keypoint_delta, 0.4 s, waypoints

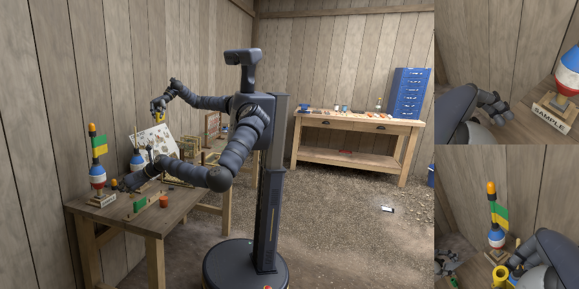R -310 255 1336, 9 80 -60, -99 1 -14, 6, tips 15 31 124, 16 59 125, 7 45 63, -10 42 56, -22 41 51. L -390 535 1067, -39 77 51, 79 0 61, 41, tips 15 -19 125, 23 -75 126, 6 -75 125, -10 -40 66, -21 -39 59. Base. Camera 1428, 1 29 96, 100 -2 0

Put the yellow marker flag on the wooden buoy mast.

R389496525496502500508502502t503521493i503481492m500500500r499500501l500500500 L500500500t500500500m500500501l500500500
